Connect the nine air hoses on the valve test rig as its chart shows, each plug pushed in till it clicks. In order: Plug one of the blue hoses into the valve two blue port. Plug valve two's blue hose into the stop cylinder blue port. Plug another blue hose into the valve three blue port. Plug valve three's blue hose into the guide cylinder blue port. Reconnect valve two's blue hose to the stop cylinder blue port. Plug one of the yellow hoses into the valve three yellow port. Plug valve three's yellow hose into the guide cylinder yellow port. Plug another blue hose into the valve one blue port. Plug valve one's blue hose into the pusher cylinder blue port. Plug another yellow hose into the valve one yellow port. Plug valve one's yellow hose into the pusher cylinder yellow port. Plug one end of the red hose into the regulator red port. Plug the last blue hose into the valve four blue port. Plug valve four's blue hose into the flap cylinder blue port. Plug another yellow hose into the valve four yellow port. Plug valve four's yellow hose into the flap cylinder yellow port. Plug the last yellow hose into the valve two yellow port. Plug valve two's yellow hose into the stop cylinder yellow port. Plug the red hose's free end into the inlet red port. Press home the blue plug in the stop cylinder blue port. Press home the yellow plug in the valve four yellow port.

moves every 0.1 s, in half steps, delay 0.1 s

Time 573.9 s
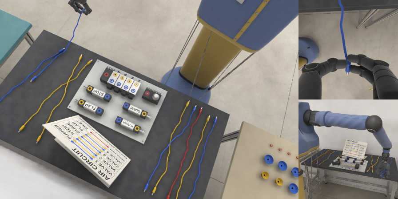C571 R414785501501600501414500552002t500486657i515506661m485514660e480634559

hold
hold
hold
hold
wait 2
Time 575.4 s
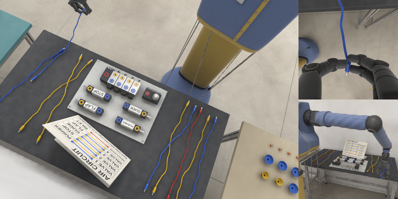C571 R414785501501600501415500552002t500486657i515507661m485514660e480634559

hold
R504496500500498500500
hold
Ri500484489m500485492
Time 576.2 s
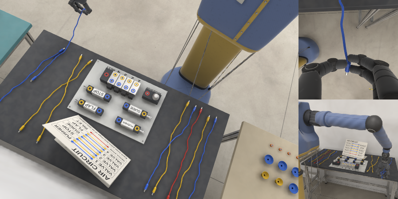C571 R414785501501600501414500551002t500486657i515507661m485513660e480634559

R511496474
R523496445497498501500
R535496417492492503500
R542494405484486506500
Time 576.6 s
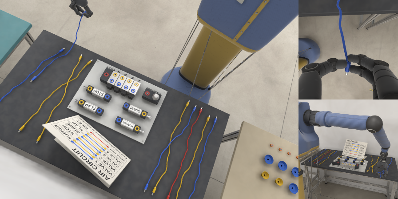C571 R418785491500600499413501549002t500486657i515507661m485513660e478635557

R546490400477482508500e505504509
R547486403471478507500e512504518
R548486407466474508500
R547486409466474508500
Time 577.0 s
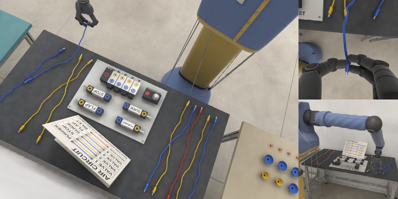C571 R427783470496598481407503535002t500486657i515507662m485513660e481635560

R549486410466476508500
R549484410464476509500i500483489
R551484411464476509500
R551484409464478509500e501508503
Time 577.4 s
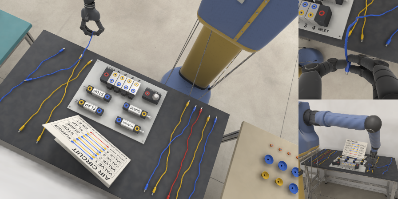C571 R437781450496591459402504518002t500486657i515507662m485513660e482635561

R555484406463480506500e493510495
R556484404461480505500e488514486
R556484402459482504500t500516491e480514476
R556486404460486503500e474516469
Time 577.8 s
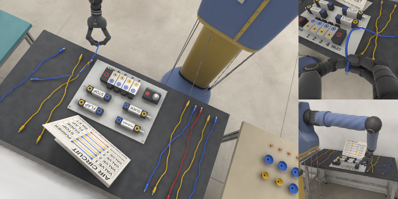C571 R448778429500578437400503503002t500486657i515507662m485513660e480637559

R557486405461488501500
R559488406459490500500
R559490407458492497500
R560492408457494495500
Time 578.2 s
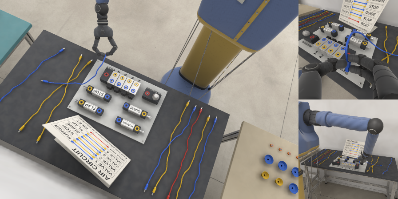C571 R459776409506558419400503495002t500486657i515507662m485513660e471641548

R560496410457496493500m500485492
R560500415457498493500
R559502416456500492500e436570369
R559506421458502491500
